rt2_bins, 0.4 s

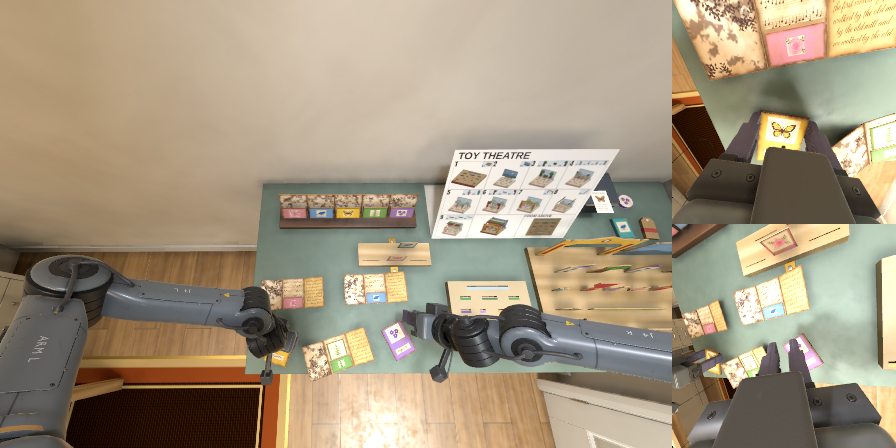R 264 -187 136, 26 30 -92, 0 -95 -31, 17. L 218 148 14, 0 0 -100, -29 -96 0, 64. Base. Head 0 69. Camera 216 0 890, 36 0 -93, 0 -100 0

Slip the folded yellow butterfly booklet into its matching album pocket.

0 128 128 128 128 128 128 210 141 121 144 127 120 131 93 128 128 128 128 128
